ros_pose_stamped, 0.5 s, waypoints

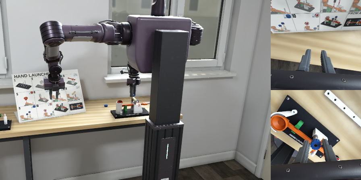R 407 -16 129, 0 0 -100, 72 -70 0, 31. L 340 499 171, 37 3 -93, 7 -100 0, 23. Base. Camera -1234 597 709, 89 -34 -30, -34 -94 5
right_pose: {position: {x: 0.4066, y: -0.0161, z: 0.1289}, orientation: {x: 0.922, y: 0.388, z: -0.002, w: 0.000}}
right_gripper: {position: 0.0306}
left_pose: {position: {x: 0.3403, y: 0.4995, z: 0.1712}, orientation: {x: -0.981, y: -0.036, z: -0.189, w: 0.008}}
left_gripper: {position: 0.0227}
base: {forward: 0.0000, left: 0.0000, turn_left: 0.000}

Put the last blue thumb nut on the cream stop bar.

right_pose: {position: {x: 0.4069, y: -0.0155, z: 0.1301}, orientation: {x: 0.570, y: 0.822, z: -0.002, w: 0.002}}
left_pose: {position: {x: 0.3406, y: 0.4997, z: 0.1719}, orientation: {x: -0.981, y: -0.036, z: -0.190, w: 0.008}}
base: {forward: 0.0000, left: 0.0005, turn_left: 0.000}
